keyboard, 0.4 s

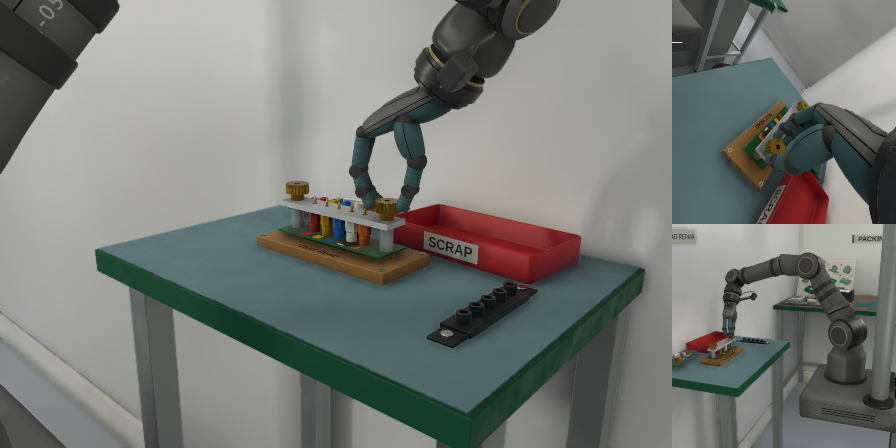R 52 132 562, 1 100 0, -81 0 59, 21, tips 14 22 104, 21 55 105, 5 56 105. Base. Camera 206, 0 27 96, 100 0 0

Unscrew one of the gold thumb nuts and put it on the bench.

> e46 z12 thumb 0 -7 0 index 0 7 0 middle 0 7 0
